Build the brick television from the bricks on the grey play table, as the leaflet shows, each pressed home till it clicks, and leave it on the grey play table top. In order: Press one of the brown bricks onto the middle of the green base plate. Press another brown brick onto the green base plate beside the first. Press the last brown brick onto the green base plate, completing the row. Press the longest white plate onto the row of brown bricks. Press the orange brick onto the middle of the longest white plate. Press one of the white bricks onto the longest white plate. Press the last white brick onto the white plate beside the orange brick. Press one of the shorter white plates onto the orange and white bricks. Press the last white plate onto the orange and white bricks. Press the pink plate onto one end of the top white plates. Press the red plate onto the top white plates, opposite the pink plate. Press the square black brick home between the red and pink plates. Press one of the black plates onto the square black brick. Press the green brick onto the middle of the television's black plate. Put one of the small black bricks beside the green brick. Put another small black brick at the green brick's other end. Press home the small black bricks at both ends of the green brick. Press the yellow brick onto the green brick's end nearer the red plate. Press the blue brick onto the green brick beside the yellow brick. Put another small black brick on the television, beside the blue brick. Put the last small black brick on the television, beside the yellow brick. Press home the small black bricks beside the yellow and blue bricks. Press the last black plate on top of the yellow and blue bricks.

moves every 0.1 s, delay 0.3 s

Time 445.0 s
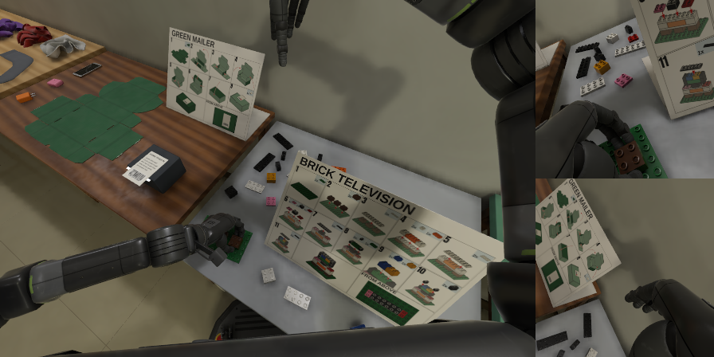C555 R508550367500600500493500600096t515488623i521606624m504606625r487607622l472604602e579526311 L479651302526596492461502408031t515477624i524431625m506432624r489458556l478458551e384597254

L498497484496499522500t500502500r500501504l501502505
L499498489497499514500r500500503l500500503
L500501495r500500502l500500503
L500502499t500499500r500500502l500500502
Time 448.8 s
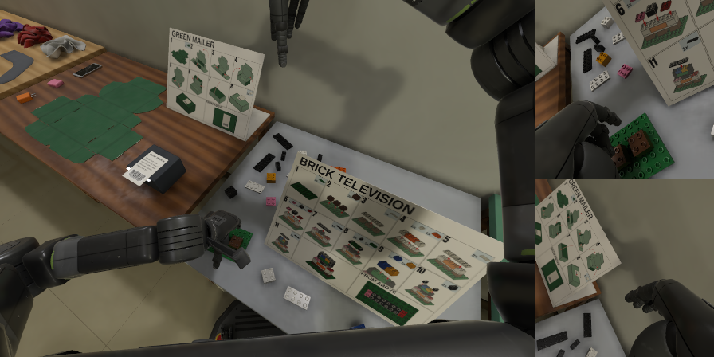C554 R508550367500600500493500600096t515488623i521606624m504606625r487607622l472604602e578527311 L477639296494599486464485408072t515512623i515394623m506457576r490460566l479461560e393598268

L505487504499501499500t500494502i500507502
L509476511498501498500t500488502i500513502
L515473519497502497500t500485501i499516498
L518480524496502497500t500489498i500512494e515491525
L520486529496502497500t500492494i500511487e516492524
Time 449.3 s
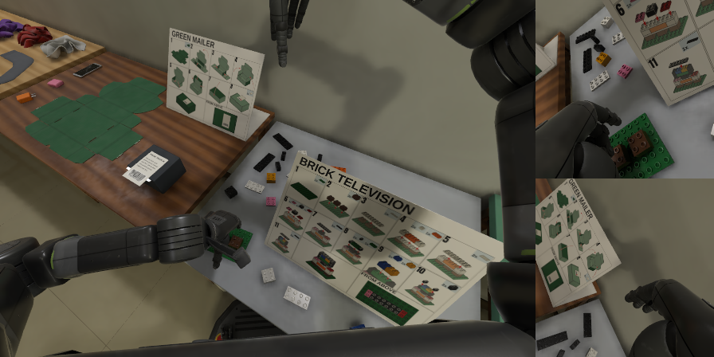C554 R508550367500600500493500600096t515488623i521606624m504606625r487607622l472604602e579527312 L477637296494599485463484408070t515511623i515396624m506456574r490460566l479461560e393598269

L519490531496502497500t500492488i501511485
L517493532496502497500t501490484i500503492
L516495533497502497500t500495491i501503496
L514496535497502497500t500495493i500502498
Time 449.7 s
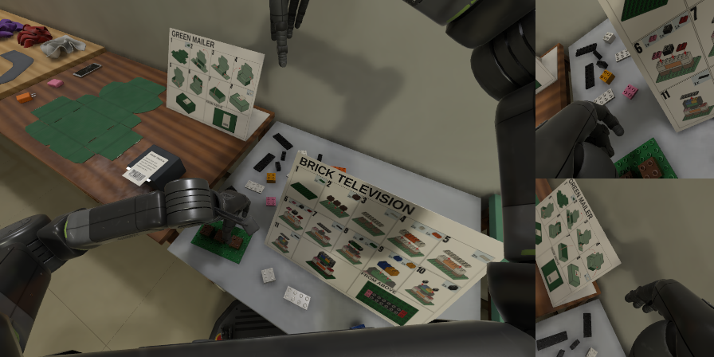C554 R508550367500600500493500600096t515488623i521606624m504606625r487607622l472604602e578527311 L484629306498598481460481410043t515494622i515416618m506456574r490460566l479461560e399594279

L513497535497502497500t499496500i500504498l500500499
L512497535497502498500t500499498i500500499l500499500
L512498535497502498500t500499499l500499500
L514500534497502498500i500499500l500500501
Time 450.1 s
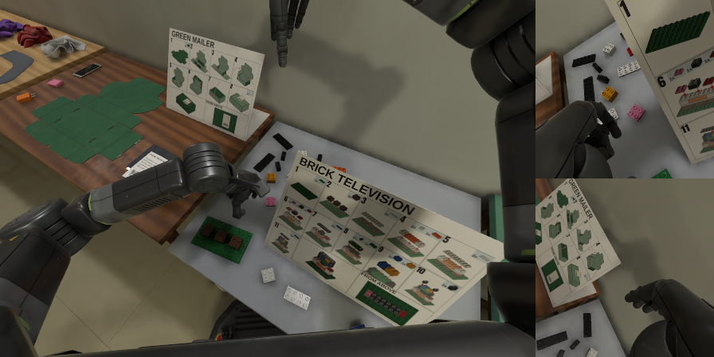C554 R508550367500600500493500600096t515488623i521606624m504606625r487607622l472604602e578527311 L490627319501597475457478412031t516485608i516423608m506456574r490460566l479461560e406593286

L516501533498502497500
L519502531498502497500
L522504529497502497500
L526506525497502498500
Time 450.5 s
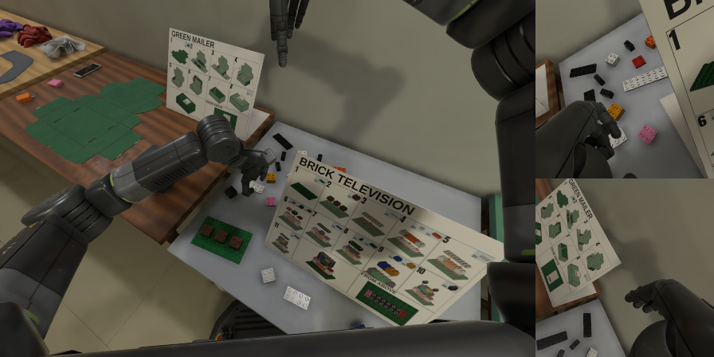C555 R508550367500600500493500600096t515488623i521606624m504606625r487607622l472604602e578526311 L495627333503595470454475415028t516482607i516423607m506456574r490460566l479460560e414591292

L529507520497502498500
L532509514497502498500
L533510510497502498500
L533513507498502498500
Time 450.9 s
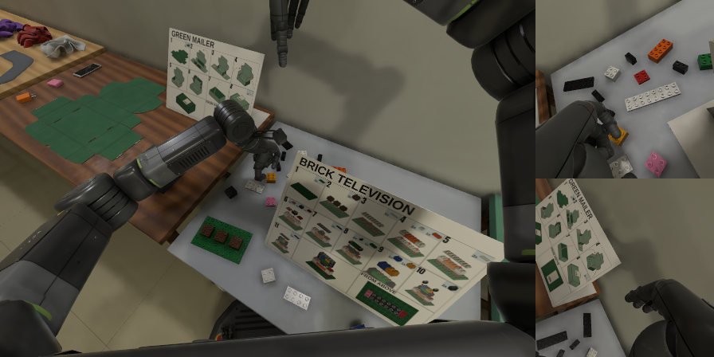C555 R508550367500600500493500600096t515488623i521606624m504606625r487607622l472604602e578526311 L504628345505594465450473418028t516482607i516423607m506456574r490460566l479461560e425589297

L532516504498502498500
L530521501498502498500e530498502
L526524500e526494503
L518526500499500499500e519493503
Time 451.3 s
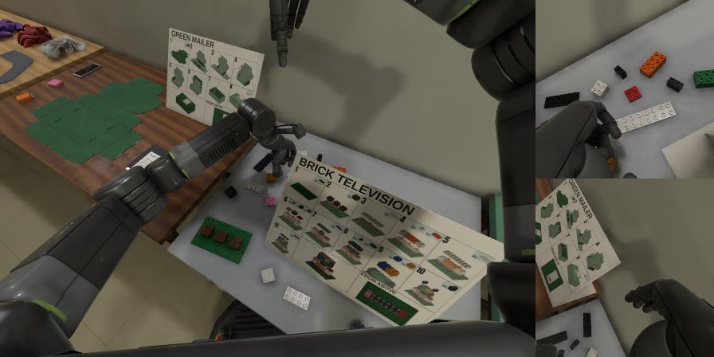C555 R508550367500600500493500600096t515488623i521606624m504606625r487607622l472604602e578526311 L517633350507592461447470421028t516482607i516423607m506456574r490460566l479461560e440589300

L511525499e514494502
L504517499500500499500e507497501
L501506499
hold
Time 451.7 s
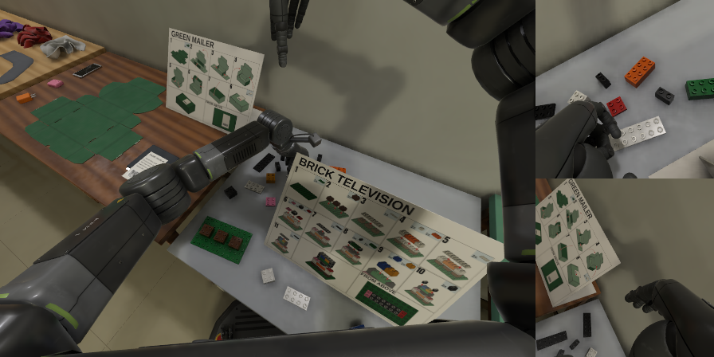C555 R508550367500600500493500600096t515488623i521606624m504606625r487607622l472604602e578526311 L528643350507590458444469423028t516482607i516423607m506456574r490460566l479461560e451587301

hold
hold
hold
hold
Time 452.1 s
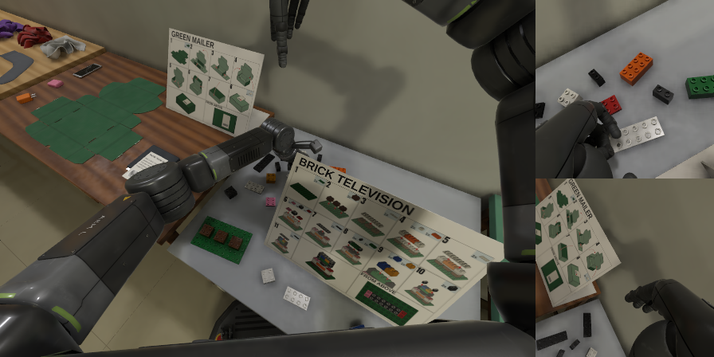C555 R508550367500600500493500600096t515488623i521606624m504606625r487607622l472604602e578526311 L529647350508590458444469423028t516482607i516423607m506456574r490460566l479461560e452586301

hold
L498498499
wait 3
L500509499e503500500
L500518498e506501500
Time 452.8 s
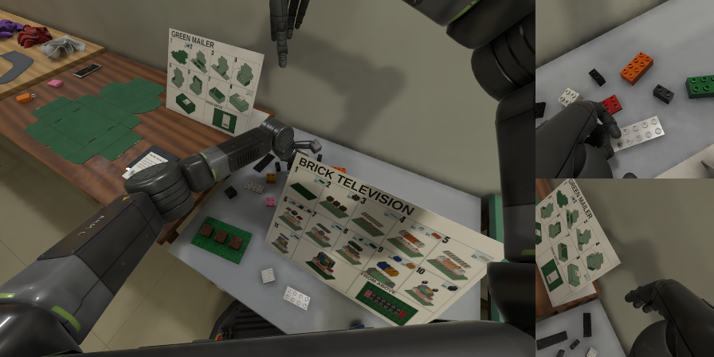C555 R508550367500600500493500600096t515488623i521606624m504606625r487607622l472604602e578527311 L529647350508590458444469423028t516482607i516423607m506456574r490460566l479461560e452586301

L500520498e506501499
L500514499e506501499
L500510499e505500500
L498506499e502499500
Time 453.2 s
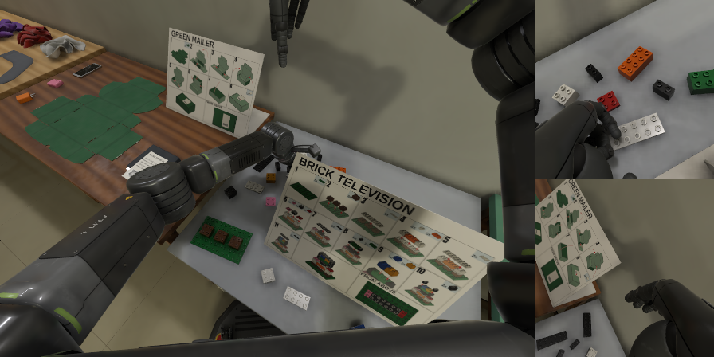C555 R508550367500600500493500600096t515488623i521606624m504606625r487607622l472604602e578526311 L529652350508590458444469423028t516482607i516423607m506456574r490460566l479461560e453586301

L493502499
L487501498
L484501498
L485500498i499499501
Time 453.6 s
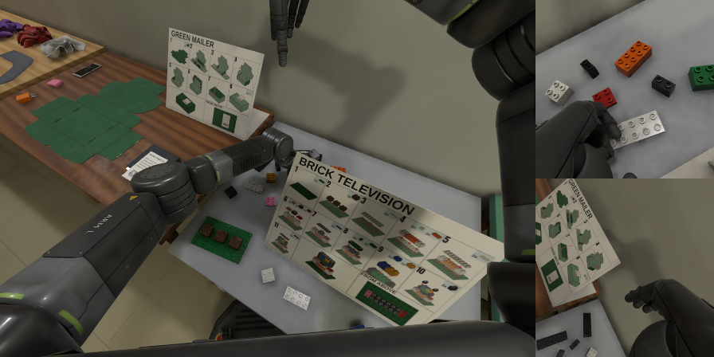C555 R508550367500600500493500600096t515488623i521606624m504606625r487607622l472604602e578526311 L530655350508590458444469423027t516482607i517424607m506456574r490460566l479461560e454586301

L490500498
L494500498
L497496498
L498491498500500501500
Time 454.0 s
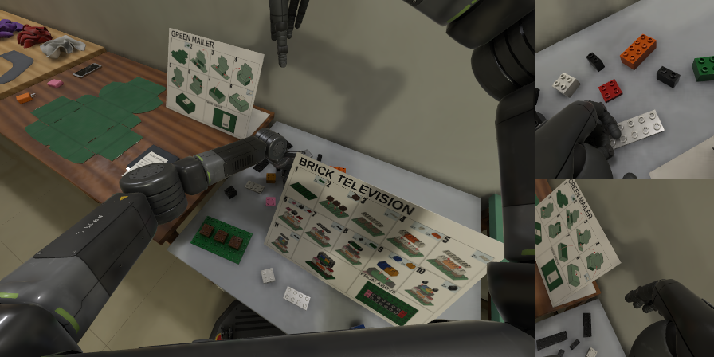C555 R508550367500600500493500600096t515488623i521606624m504606625r487607622l472604602e578526311 L525655350508591458444470423028t516482607i516424607m506456574r490460566l479461560e449587301

L499485499
L500482499
L499487499
hold
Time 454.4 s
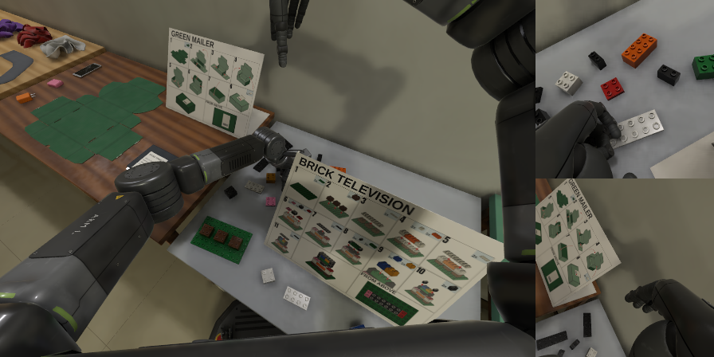C555 R508550367500600500493501600096t515488623i521606624m504606625r487607622l472604602e578526311 L524654350508591458444469423028t516482607i516423608m506456574r490460566l479461560e447586302

L499498499
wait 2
L493488506500501499500
L485479513
L477481521501502498500
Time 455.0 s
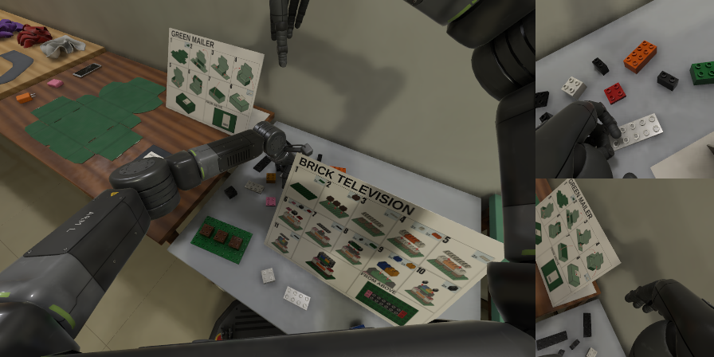C555 R508550367500600500493500600096t515488623i521606624m504606625r487607622l472604602e578526311 L524650350508591458444469423028t516482607i516423608m506456574r490460566l479461560e446584303

L478493522500502497500
L497502512499502495500
L520504498499501494500e516502499
L534505486502500495500e514500500
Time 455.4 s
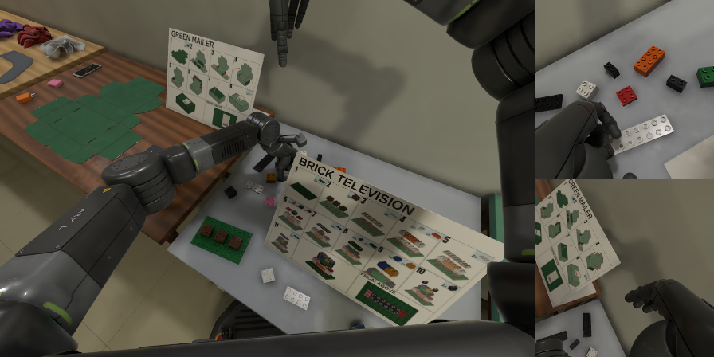C555 R508550367500600500493500600096t515488623i521606624m504606625r487607622l472604602e578526311 L519644355508591458442470424028t516482607i516423608m506456574r490460566l479461560e444582304

L533505484505500497500e509499500
L524507488509502498500
L512509495513503500500
L499509502515504501500
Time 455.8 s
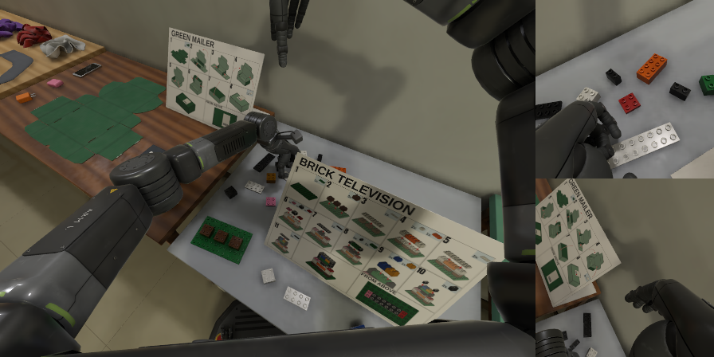C555 R508550367500600499493501600096t515488623i521606624m504606625r487607622l472604602e578526311 L524646356514590458440474425028t516482607i516423608m506456574r490460566l479461560e448582303

L493508505514505502500
L493505505509503501500
hold
L499499499
